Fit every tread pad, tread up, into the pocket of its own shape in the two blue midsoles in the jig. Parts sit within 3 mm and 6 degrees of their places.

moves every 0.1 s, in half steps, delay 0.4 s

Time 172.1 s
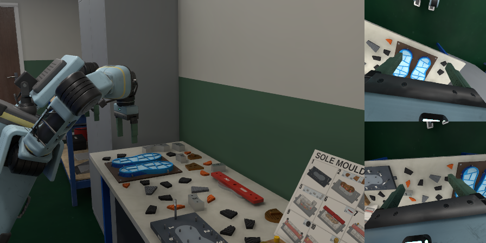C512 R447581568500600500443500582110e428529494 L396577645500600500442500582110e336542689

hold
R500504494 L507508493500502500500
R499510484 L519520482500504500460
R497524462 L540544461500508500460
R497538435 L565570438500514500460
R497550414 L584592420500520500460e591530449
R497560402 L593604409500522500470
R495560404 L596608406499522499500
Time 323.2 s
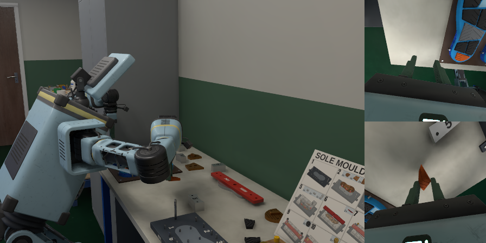C512 R485624582501600499484499401029e477584504 L405615704500600500530500405043e343573747

R478500629503550500500e531490632
R478500629503552500500e519488630
R478500626500552500500e506490633
R478500629500550500500e495492630
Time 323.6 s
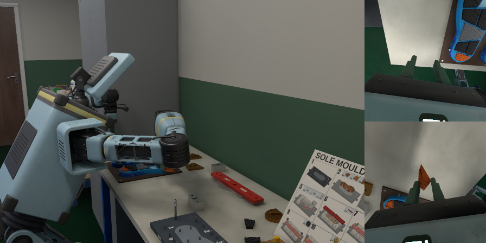C512 R480624614501600499444499417029e496582540 L405615704500600500530500404043e343573747

R478502629503550500500e484490624
R479502628503550500500
R481500627501550499500
R481502627500550500500
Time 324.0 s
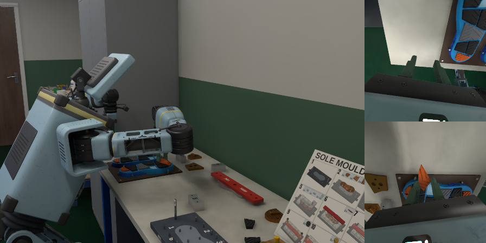C512 R475624638500600498419499441029e498580562 L405615704500600500530500405043e343573747

R479502622503550500500
R483512605503542500500
R488524584501534499500e450502573
R494534552501522499500
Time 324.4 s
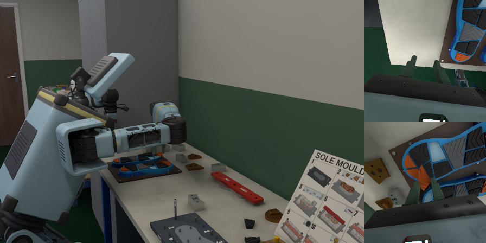C512 R470624666500600499403500475029e492578590 L405615704500600500530500404043e343573747

R499532523501510499500
R503522506
hold
hold
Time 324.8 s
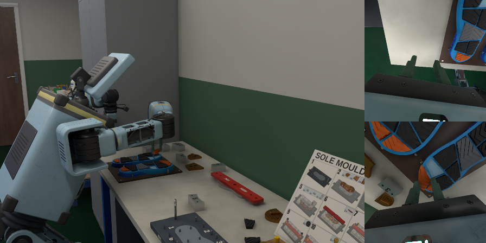C512 R466628688500600499400500505029e478579612 L405615704500600500530500404043e343573747

hold
R500504500
R500508503
R500510503
R500508500
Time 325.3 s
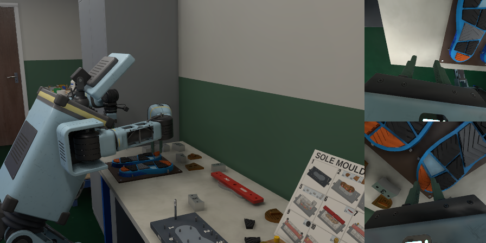C512 R466631689500600500400500506029e478581613 L405615704500600500530500405043e343573747

R499506499
R500504500
R500504500
R500504500500500500510
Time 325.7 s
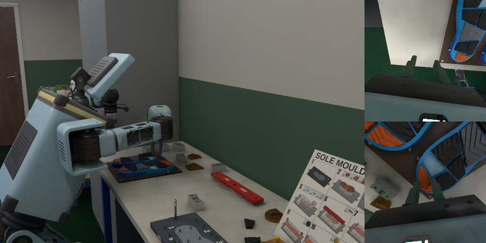C512 R466633689500600500400500506029e478582613 L405615704500600500530500405043e343573747

R500502500500500500507
hold
hold
hold
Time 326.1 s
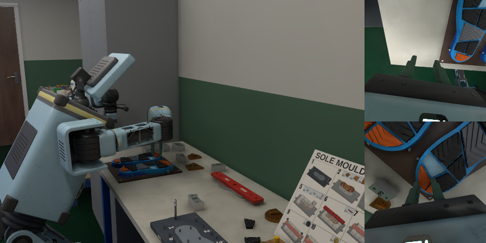C512 R466634689500600500400500506029e478582613 L405615704500600500530500405043e343573747

hold
hold
hold
hold
R501482499
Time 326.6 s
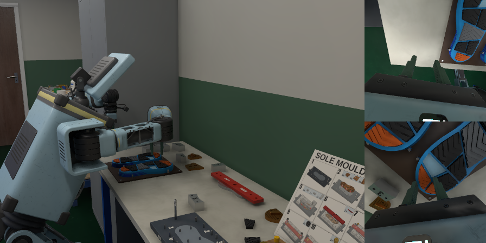C512 R466634689500600500400500506037e478583613 L405615704500600500530500405043e343573747

R503464494500500500525
R511456476
R520460451
R536474424500502500500e548484428
R545492401e556492405
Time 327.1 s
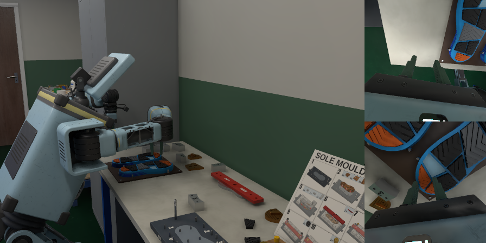C512 R466633689500600500400500506036e478582613 L405615704500600500530500405043e343573747

R550500389499502501500
R551502385499502501500
R553500383
R552500382500502500500e528502382
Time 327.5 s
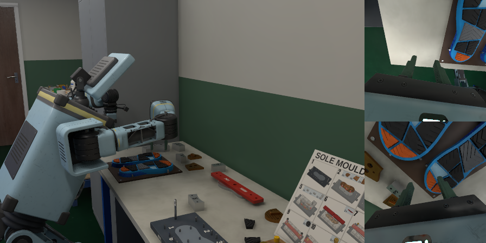C512 R470625679501600500400501507061e484578604 L405615704500600500530500405043e343573747

R553500380e518500378
R553500380499502501500e508504379
R553500383499502501500e498506380
R551502385e489506385
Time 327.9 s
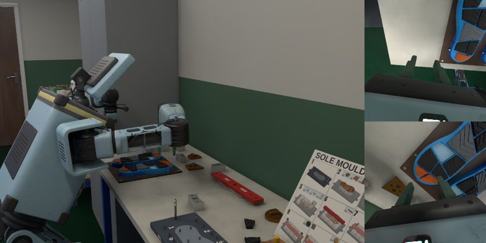C512 R482624655500600500400500508061e495579579 L405615704500600500530500405043e343573747

R552500382499502499500e481508387
R552500382e473508394
R552498382497502500500e466504398
R553500383e460500404
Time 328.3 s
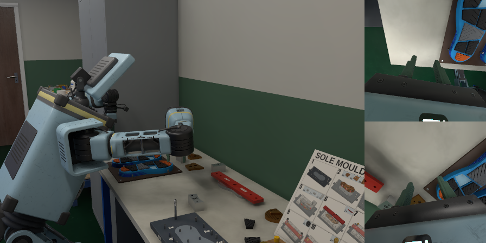C512 R495624626500600501400500510061e497580546 L405615704500600500530500405043e343573747

R551500385500502500500
R551500385
R552500382497502500500
R552500382
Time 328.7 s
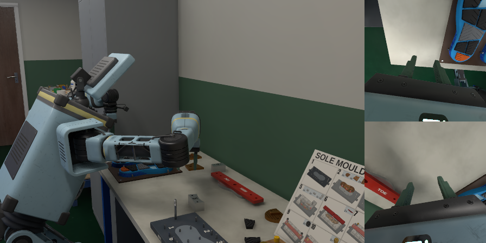C512 R505624603500600500401500511061e492581528 L405615704500600500530500405043e343573747

R552500382499502499500
R553500383
R553500383499502499500
R550500383
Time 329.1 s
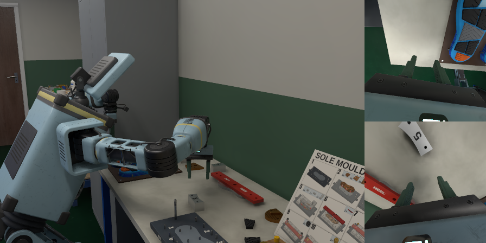C512 R516625578500600500401500512061e482582510 L405615704500600500530500405043e343573747

R550500383500502500500
R553498383
R552500382497502500500
R551500385497502500500
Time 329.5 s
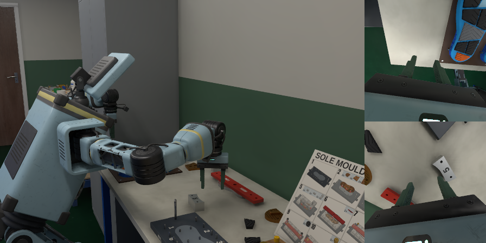C512 R530625549500600500401500513061e472584498 L405615704500600500530500405043e343573747

R550500386
R548504390499502499500
R544520406
R534536428e526498525 Le499500499
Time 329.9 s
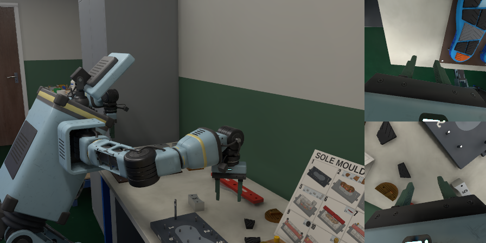C512 R541625524500600500401500515061e470584497 L405615704500600500530500405043e343573747

R522542456
R512536481
R504522496
hold
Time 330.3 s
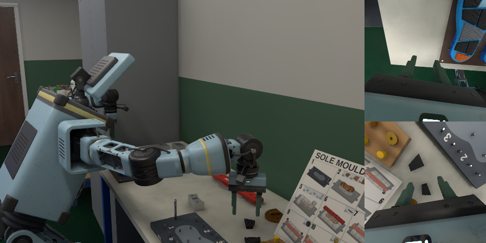C512 R551628501500600501401500516061e475584502 L405615704500600500530500405043e343573747

hold
hold
hold
R501500501
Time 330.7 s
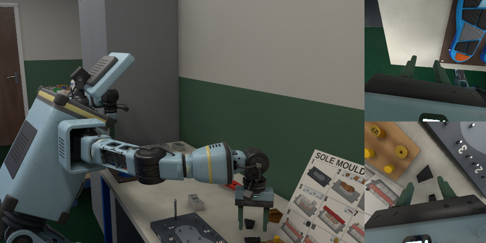C512 R553634497500600500401500516061e476584503 L405615704500600500530500405043e343573747

hold
R501500501
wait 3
R500506500
R500514500
R500522500500502500500
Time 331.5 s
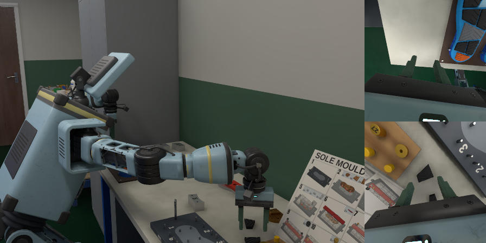C512 R553634497501600500401501516061e476584503 L405615704500600500530500405043e343573747

R500526500
R500526500
R500522500
R500516500
R500510500
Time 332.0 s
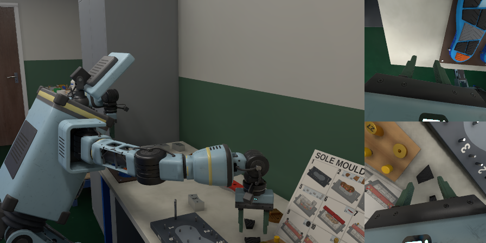C512 R553637497501600500401501517061e476585503 L405615704500600500530500404043e343573747

hold
hold
R500500500500500500482
hold
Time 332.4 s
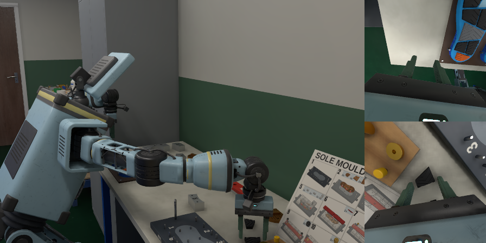C512 R554641497501600500401501517061e476586503 L405615704500600500530500405043e343573747

hold
hold
hold
R500500500500500500495
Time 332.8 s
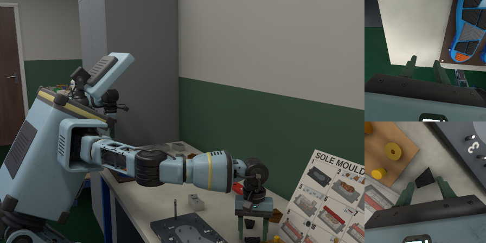C512 R554642497501600500401501517048e476586503 L405615704500600500530500405043e343573747

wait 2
R500480500
R498456504
R494432514500504500500
R486420529500508500500
R469440555500514500500
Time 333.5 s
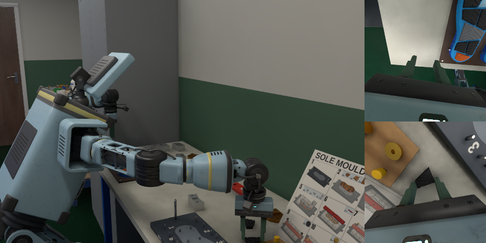C512 R553641497500600500401500517047e476586503 L405615704500600500530500405043e343573747

R453468582500520500500
R442488602501524501500
R436498613501528501500
R433502619501528501500
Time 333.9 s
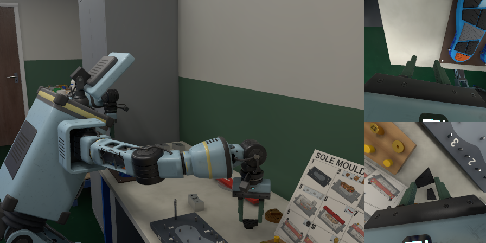C512 R550626504501600500403501523047e473583500 L405615704500600500530500405043e343573747

R433502619501528501500
R433502619501528501500
R433502619503530500500
R433502619504530502500
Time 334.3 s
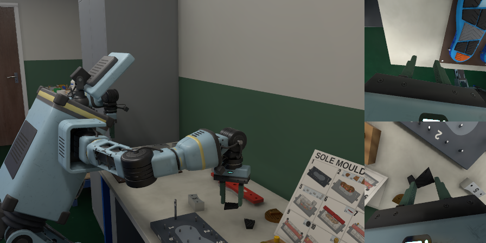C512 R536624527501600499409501541047e467583494 L405615704500600500530500405043e343573747

R431504620503528503500
R433504622501528501500
R434502620501528501500
R433502619501528501500e553488557
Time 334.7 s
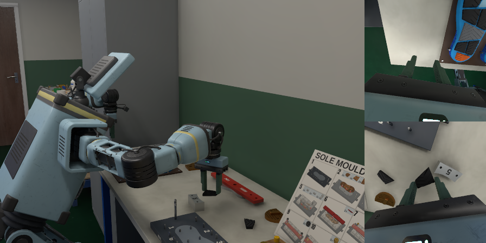C512 R521624552501600500420501560047e470584496 L405615704500600500530500405043e343573747

R431500617501528501500e552472566
R431498620501530501500e555474577
R433500619501530501500
R434502618501528501500
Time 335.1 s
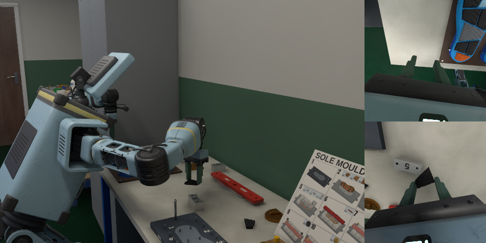C512 R508624575501600499432501574047e477585504 L405615704500600500530500405043e343573747

R433500616501528501500
R433500616501530501500e538490615
R433500616503530500500e526486623 Le497498500
R434500615503528500500e516486624
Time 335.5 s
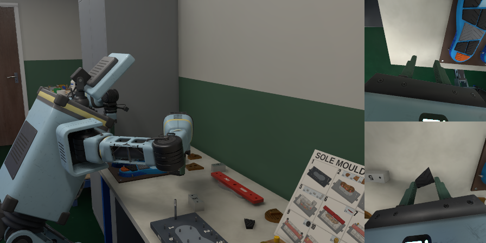C512 R493624600501600499450501586047e489581521 L405615704500600500530500405043e343573747

R437500612501528501500e506488622
R445514597501524501500e497496612
R454524577500518500500
R473530547500512500500
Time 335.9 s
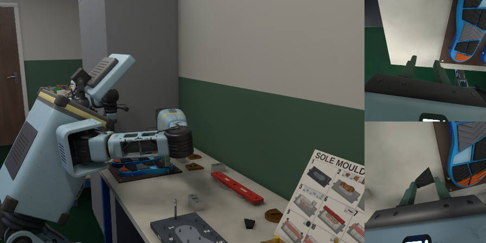C512 R477624628500600500472500596047e497578554 L405614704500600500530500405043e343573747

R488532522503506500500
R497522506503502500500
hold
hold
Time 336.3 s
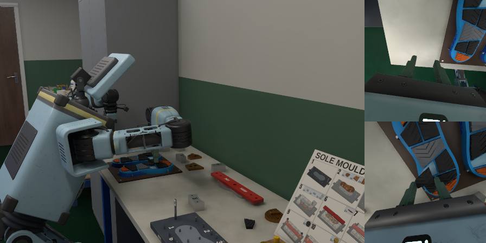C512 R467628644500600499485501599047e496577572 L405615704500600500530500405043e343573747

hold
hold
hold
hold
hold
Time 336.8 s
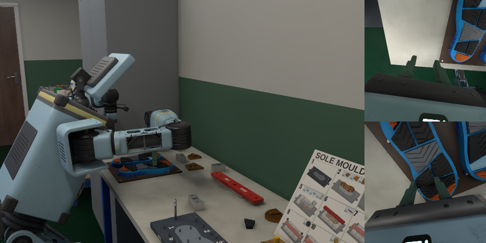C512 R466631646500600500487500599047e496580575 L405615704500600500530500405043e343573747

R500506500
R500510500
R499510501
R499508501
R500506500
R500504500
R500504500
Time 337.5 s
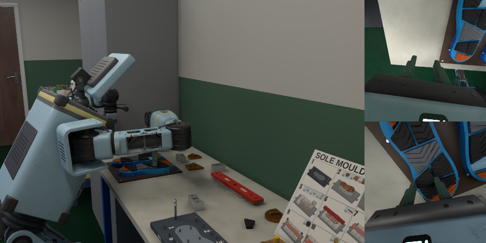C512 R466633646500600500487500599047e496581575 L405615704500600500530500405043e343573747

R500504500500500500510
R500502500500500500507
hold
hold
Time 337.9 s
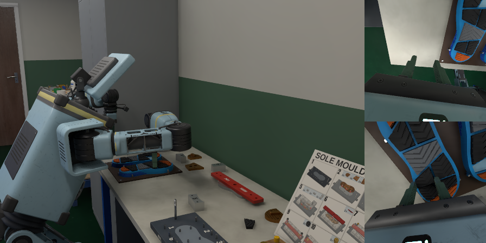C512 R466634646500600500487500599047e496582575 L405615704500600500530500405043e343573747

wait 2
R501482499
R504464496500500500530
R516454479500504500500
R530456459500506500500
